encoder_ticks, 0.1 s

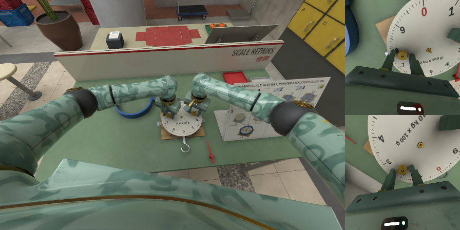R joints 67 10 -87 67 93 -92 -76, 492 -43 68, 1 0 -100, 30 95 0, 38. L joints 59 21 -80 83 90 -100 75, 454 89 68, 0 0 -100, -30 -95 0, 38. Torso joints 411. Base. Head 9 58. Camera 111 11 633, 52 9 -85, 16 -99 0
2807,2165,1054,2812,3106,996,1185,38,2725,2288,1139,2997,3068,909,2899,38,411,0,0,2048,2154,2709

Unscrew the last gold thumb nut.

2806,2167,1054,2815,3105,999,1530,38,2727,2286,1137,2995,3071,906,2553,38,411,0,0,2048,2155,2708
